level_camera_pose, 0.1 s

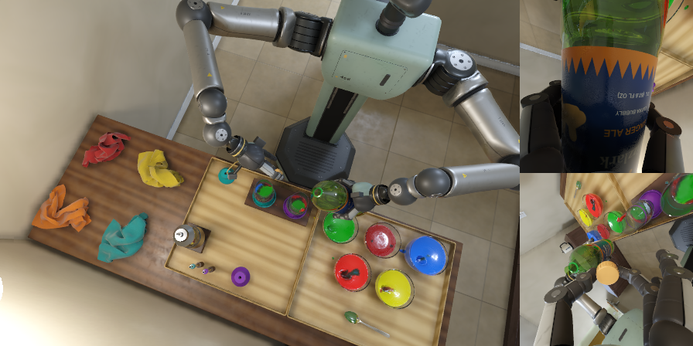R 47 847 232, 72 62 -32, -31 70 65, 23, tips 0 -19 144, 23 78 145, 0 21 146, -23 78 145. L 254 953 164, -56 83 3, -3 2 -100, 81, tips 0 50 148, 23 -50 147, 0 -49 147, -23 -47 147. Base. Camera 1232, -1 96 27, 100 1 0
R512712308572562468469570565023t500500500i500500500m500500500r500500500 L564738291444583503497502400081t500500500i500500500m500500500r500500500 B500500500

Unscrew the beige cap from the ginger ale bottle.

R503719314568561460497557582008t500536478m500447461 L559739298444581515495515401066t500468498i500522498m500523498r500523498
